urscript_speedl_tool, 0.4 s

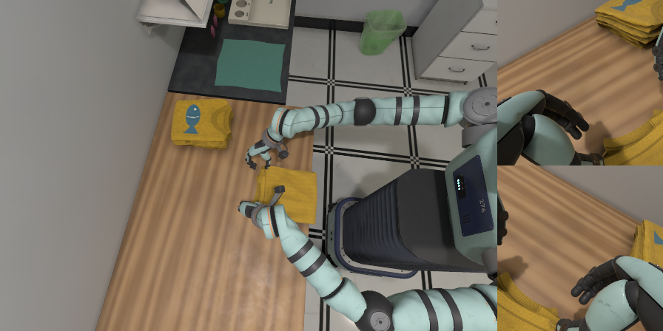R 37 817 309, 17 91 -37, -96 24 14, 29, tips 13 18 104, 18 60 105, 3 60 105. L 18 817 176, 27 91 31, 96 -24 -13, 29, tips 13 -19 104, 18 -60 105, 4 -60 105. Base. Camera 901, 0 93 36, 100 0 0

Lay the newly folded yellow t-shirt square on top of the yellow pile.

speedl(in_tool([0.002, -0.007, -0.006, -0.03, -0.01, -0.01]), a=5) # right
rq_move(162) # right
set_thumb([0.000, 0.000, 0.000]) # right
set_index([0.000, 0.000, 0.000]) # right
set_middle([0.000, 0.000, 0.000]) # right
speedl(in_tool([0.002, 0.004, -0.004, 0.04, -0.01, 0.01]), a=5) # left
rq_move(164) # left
set_thumb([0.000, 0.000, 0.000]) # left
set_index([0.000, 0.000, 0.000]) # left
set_middle([0.000, 0.000, 0.000]) # left
set_base([0.000, 0.000, 0.000])
